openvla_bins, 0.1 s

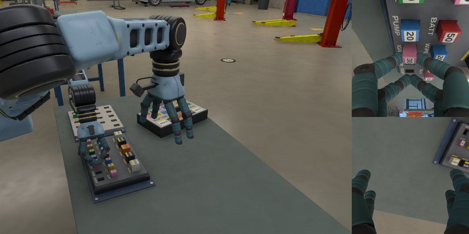R -25 21 672, -2 89 46, -68 -35 64, 112, tips 19 -66 131, 19 66 131, -19 66 131, -19 -66 131. L -262 147 913, 18 98 5, 90 -18 39, 12, tips 18 13 129, 19 -15 130, -19 -4 127, -19 5 127. Base. Camera 599, 2 -89 -46

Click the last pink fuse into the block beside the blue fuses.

128 128 128 128 128 128 255 128 128 128 128 128 128 128 128 128 128 128 128 128 131 129 128 128 128 0 128 128 128 128 129 127 128 128 128 128 128 128 128 128 128
